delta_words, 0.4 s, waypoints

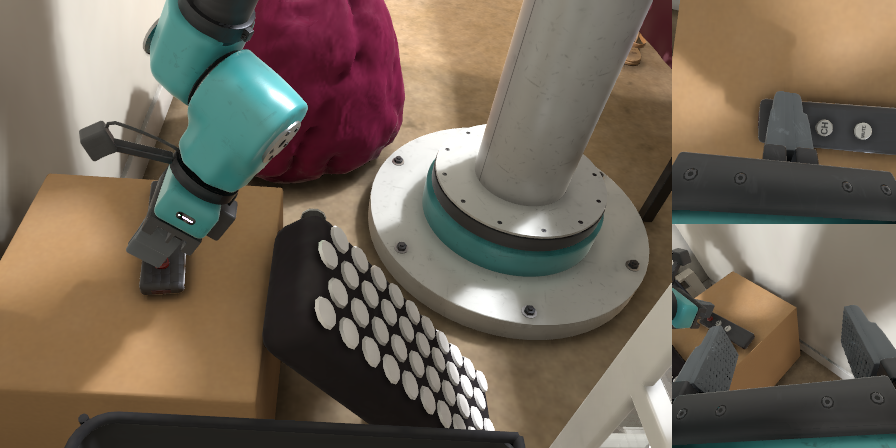R -150 300 723, -71 27 -65, -68 -5 73, 94. L -165 475 415, -57 80 -19, -5 19 98, 0. Camera 852, 4 72 70, 100 -6 0

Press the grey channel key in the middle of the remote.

L left 4 up 2 away 32 open 1
